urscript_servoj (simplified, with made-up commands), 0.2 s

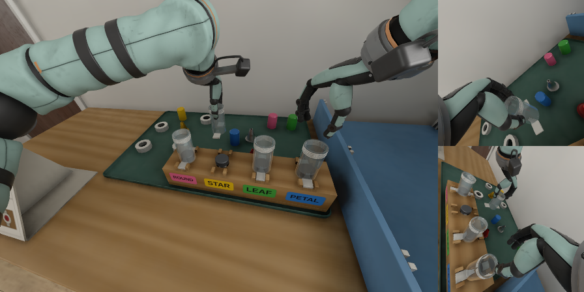R joints 117 64 -56 107 120 -99 72, 538 -74 1032, -1 0 -100, 84 54 -1, 43, tips 13 11 105, 18 68 106, 3 67 105. L joints 126 62 -77 97 110 -104 104, 625 131 1004, 1 0 -100, -99 -14 -1, 32, tips 13 -17 104, 18 -61 105, 3 -61 105. Torso joints 97. Base. Head 14 21. Camera 266 23 1198, 73 23 -64, 23 -97 -8
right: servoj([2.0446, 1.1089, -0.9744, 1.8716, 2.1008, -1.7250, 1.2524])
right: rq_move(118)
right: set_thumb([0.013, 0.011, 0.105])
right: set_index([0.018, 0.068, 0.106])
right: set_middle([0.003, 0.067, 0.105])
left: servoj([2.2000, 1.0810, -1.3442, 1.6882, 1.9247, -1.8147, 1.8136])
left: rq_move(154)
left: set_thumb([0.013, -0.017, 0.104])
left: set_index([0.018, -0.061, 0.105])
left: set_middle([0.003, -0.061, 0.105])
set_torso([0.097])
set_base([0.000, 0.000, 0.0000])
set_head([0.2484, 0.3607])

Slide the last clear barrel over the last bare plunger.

right: servoj([2.0331, 1.0092, -1.0095, 1.7089, 1.9987, -1.7108, 1.2211])
right: rq_move(129)
right: set_thumb([0.012, 0.013, 0.105])
right: set_index([0.018, 0.066, 0.106])
right: set_middle([0.003, 0.065, 0.105])
left: servoj([2.2986, 1.1123, -1.3569, 1.8049, 2.0519, -1.8923, 1.9263])
left: rq_move(200)
left: set_thumb([0.013, -0.025, 0.103])
left: set_index([0.017, -0.057, 0.104])
left: set_middle([0.004, -0.057, 0.104])
set_base([0.000, 0.000, 0.0001])
set_head([0.2474, 0.3592])
